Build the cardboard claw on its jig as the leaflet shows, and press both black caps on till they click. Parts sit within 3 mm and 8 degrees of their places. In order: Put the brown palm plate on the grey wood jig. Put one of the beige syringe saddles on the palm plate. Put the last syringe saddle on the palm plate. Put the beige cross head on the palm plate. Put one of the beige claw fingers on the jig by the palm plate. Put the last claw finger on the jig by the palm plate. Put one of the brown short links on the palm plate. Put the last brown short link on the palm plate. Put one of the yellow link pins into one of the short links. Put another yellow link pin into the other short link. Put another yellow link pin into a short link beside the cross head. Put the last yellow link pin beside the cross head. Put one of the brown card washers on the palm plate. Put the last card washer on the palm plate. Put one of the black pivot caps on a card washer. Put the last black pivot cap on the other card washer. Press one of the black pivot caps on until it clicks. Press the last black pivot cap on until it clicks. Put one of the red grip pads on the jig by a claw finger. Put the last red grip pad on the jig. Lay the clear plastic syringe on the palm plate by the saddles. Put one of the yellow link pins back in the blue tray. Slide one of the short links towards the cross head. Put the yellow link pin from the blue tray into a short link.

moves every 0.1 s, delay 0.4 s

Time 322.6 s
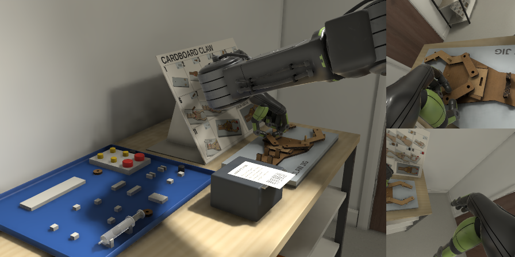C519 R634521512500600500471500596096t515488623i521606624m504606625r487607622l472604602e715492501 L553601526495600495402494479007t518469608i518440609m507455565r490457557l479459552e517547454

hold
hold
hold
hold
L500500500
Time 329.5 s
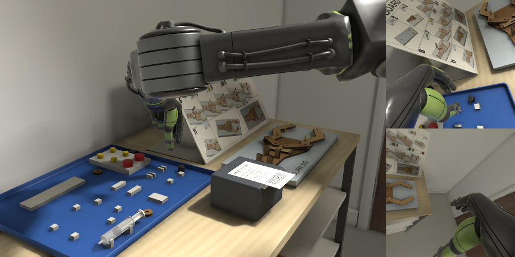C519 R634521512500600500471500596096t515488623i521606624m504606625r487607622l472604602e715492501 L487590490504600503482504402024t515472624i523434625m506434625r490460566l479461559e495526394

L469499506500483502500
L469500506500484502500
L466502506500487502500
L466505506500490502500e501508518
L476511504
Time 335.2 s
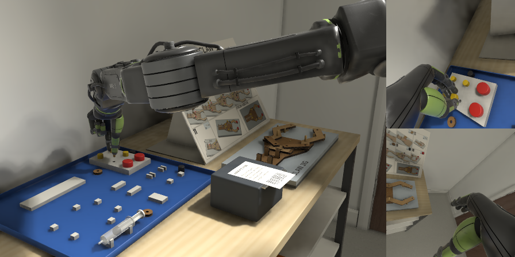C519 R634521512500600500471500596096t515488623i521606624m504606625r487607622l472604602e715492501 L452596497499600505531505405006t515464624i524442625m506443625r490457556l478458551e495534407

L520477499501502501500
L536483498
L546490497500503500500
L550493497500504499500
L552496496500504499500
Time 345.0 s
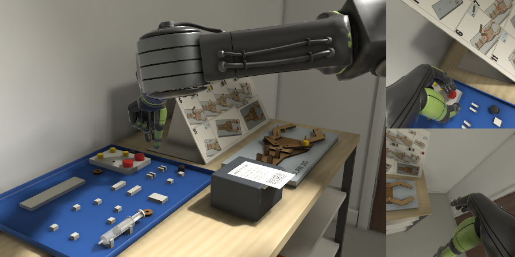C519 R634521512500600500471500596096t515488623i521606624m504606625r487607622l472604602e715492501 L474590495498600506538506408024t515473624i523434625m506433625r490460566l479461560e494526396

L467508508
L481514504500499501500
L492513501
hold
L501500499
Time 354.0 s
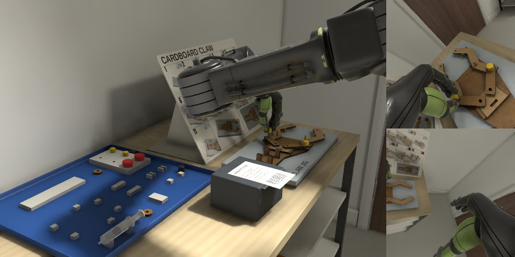C519 R634521512500600500471500596096t515488623i521606624m504606625r487607622l472604602e715492501 L552593527503600503427504432006t516464624i524443625m507442625r490457556l478458551e507546440

L501501499499501502500
L501502499
L500502499
L500501499
L500500499
L501500499
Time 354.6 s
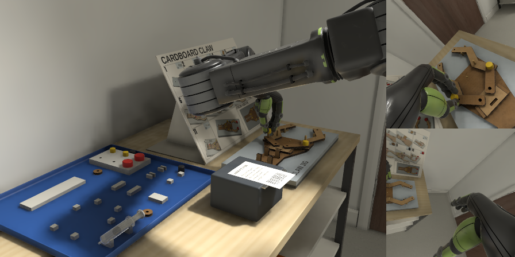C519 R634521512500600500471500596096t515488623i521606624m504606625r487607622l472604602e715492501 L552594528501600502427502432006t516464624i524443625m507442625r490457556l478458551e508546441

hold
Lt500492497
hold
hold
L500499498501500501500
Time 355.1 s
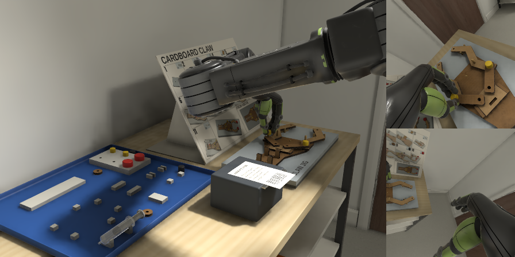C519 R634521512500600500471500596096t515488623i521606624m504606625r487607622l472604602e715492501 L552595528501600502427502432006t516464624i524443625m507442625r490457556l478458551e508546441

L500500498
L501502498
L501503499
L501503499
L500502499
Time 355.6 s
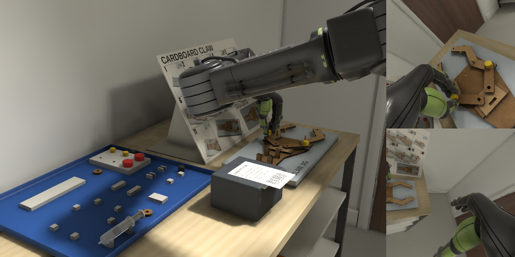C519 R634521512500600500471500596096t515488623i521606624m504606625r487607622l472604602e715492501 L552595527500600503427502432006t516464624i524443625m507442625r490457556l478458551e508546441

hold
hold
hold
Lt500496499i499502499m500502499
Lt500499500i500501500m500501500
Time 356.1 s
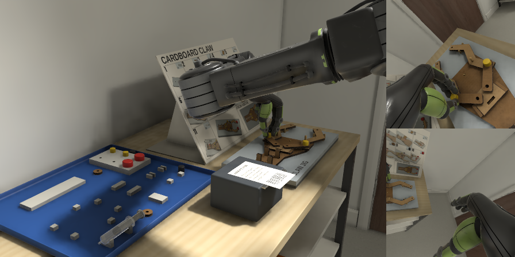C519 R634521512500600500471500596096t515488623i521606624m504606625r487607622l472604602e715492501 L552597527500600503427502432006t516464624i524443625m507442625r490457556l478458551e508547441

Lt500502500i500498500m500498500
Lt500504500i500496500m500496500
Lt500507500i500492500m500492500r500501502l500501501
Li500492500r500503503l501503503
Lr500502506l500501504
Lt499501500r500501504l500501503
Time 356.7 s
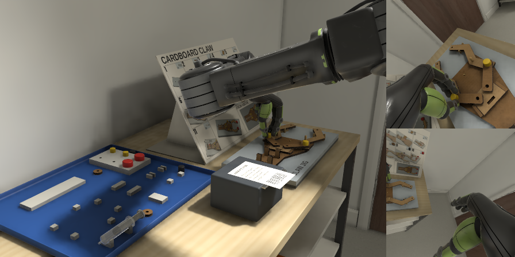C519 R634521512500600500471500596096t515488623i521606624m504606625r487607622l472604602e715492501 L552597527500600503427502432010t516466624i524442625m507441625r490457556l478458551e508547441

L501498499r500500503l500499504
L501496499r500500502l501501504
L500493500r500500502l501501504
L500489500r500500502
L498487496r500500502
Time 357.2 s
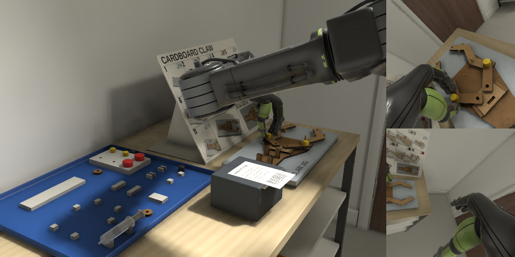C519 R634521512500600500471500596096t515488623i521606624m504606625r487607622l472604602e715492501 L552597527500600503427502432024t515472624i524433625m507434625r490460562l478460555e508547441

L493487490r500500502
L485489483501498500500
L475493474500493500500
L468497466500488499500
L465498462500485499500
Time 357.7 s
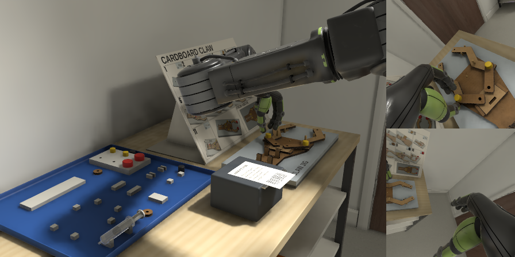C519 R634521512500600500471500596096t515488623i521606624m504606625r487607622l472604602e715492501 L551592526500600503427502432024t515472624i524433625m507434625r490460565l479461559e507545440

L464498462500483499500
L464498462500482500500
L462499464500482500500
L459499469500482499500
L455499475500482499500
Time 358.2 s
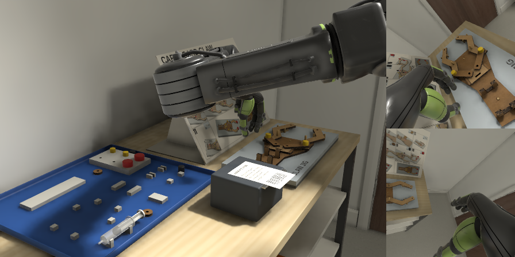C519 R634521511500600500471500596096t515488623i521606624m504606625r487607622l472604602e715492501 L535590510500600504442503419024t515472624i524433625m507434625r490460566l479461559e498540421

L452499482500482500500
L449499490500482500500
L448499498500482500500
L449499506500482500500
L450499513500482500500
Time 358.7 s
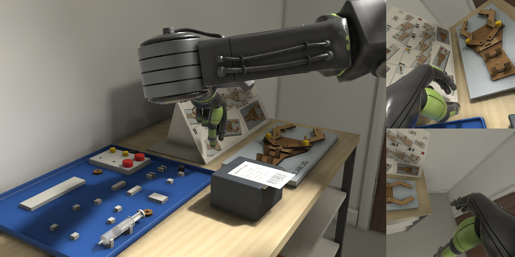C519 R634521511500600500471500596096t515488623i521606624m504606625r487607622l472604602e715492501 L511590494500600504474504404024t515472624i524433625m507434625r490460566l479461559e494528397

L451499516500482501500e499510518
L452499518500482501500e499510524
L454500519501484501500
L457503518501488501500
L466507513500492501500
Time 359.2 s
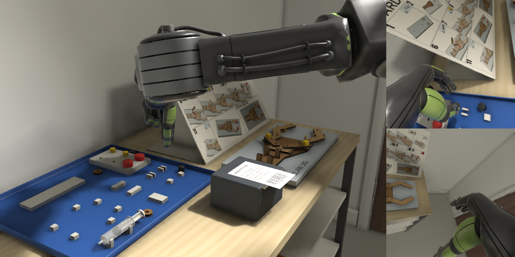C519 R634521512500600500471500596096t515488623i521606624m504606625r487607622l472604602e715492501 L482590496500600505508505400024t515472624i524433625m507434625r490460566l479461559e494527396

L479513508
L491512505
L498506501
hold
hold
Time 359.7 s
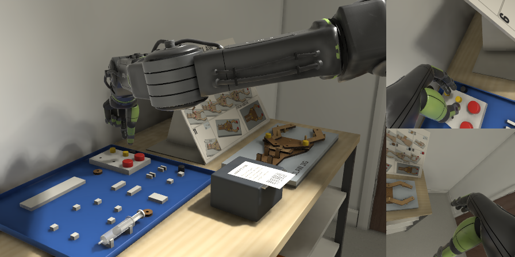C519 R634521512500600500471500596096t515488623i521606624m504606625r487607622l472604602e715492501 L460593505499600505531505405024t515472624i524433625m507434625r490460566l479461559e495534410

hold
hold
hold
L502498501
hold
hold
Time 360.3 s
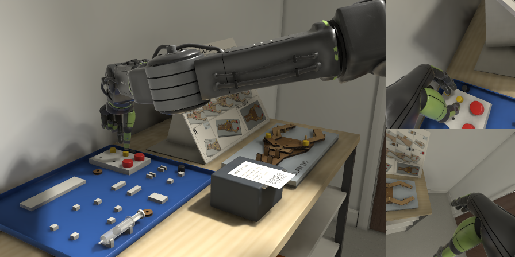C519 R634521512500600500471500596096t515488623i521606624m504606625r487607622l472604602e715492501 L458596506498600505531505405024t515472624i524433625m507434625r490460566l479461559e496536412

hold
L501505499
L500512499
L500512500
L501508500
L501505500
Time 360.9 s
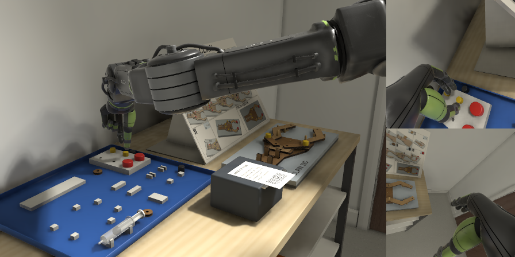C519 R634521512500600500471500596096t515488623i521606624m504606625r487607622l472604602e715492501 L458596506498600505531505405024t515472624i524433625m507434625r490460566l479461559e496536413

L501503499
hold
hold
L501499500t500496500i500503500m500505500
L501500500
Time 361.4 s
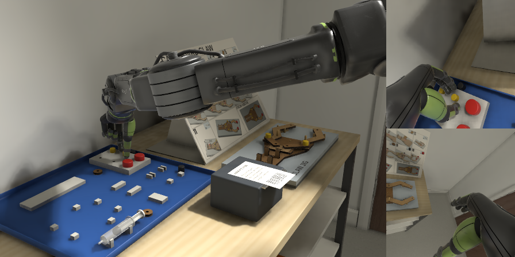C519 R634521512500600500471500596096t515488623i521606624m504606625r487607622l472604602e715492501 L458602507499600505531505405024t515472624i524433625m507434625r490460566l479461559e497539414

Lt500496500i500503500m500505500
L502499499t500496500i500503500m500505500
L502498499t500496500i500503500m500505500
L501495500t500496500i500503500m500505500
L501492500t500496500i500504500m500505500
L501489499t500501500m500499500
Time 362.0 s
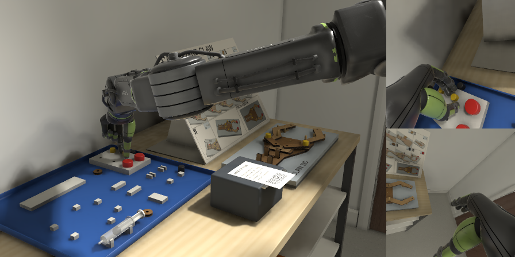C519 R634521512500600500471500596096t515488623i521606624m504606625r487607622l472604602e715492501 L458602507498600505531505405017t515469624i524436625m507438625r490460566l479461559e497539414

L501486499i500504501
L501486499i500504500
L501491500i499505500
L501496500i499506500
Lt500499500i500502500m499501500
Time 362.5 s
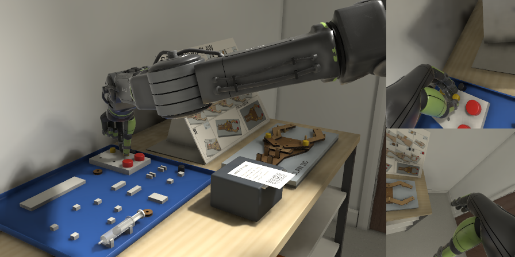C519 R634521512500600500471500596096t515488623i521606624m504606625r487607622l472604602e715492501 L458600507498600505531505405007t515465624i524441625m507445625r490460566l479461559e497538414

Lt501493499i500501499m499504499r500500499l500500499
Lt500495500i500502500m500505500r499500500l500500501
Lt500495500m500505500l500500501
Lt500510500i500487500m500489500r500500501
L501500499t500511500i499490499
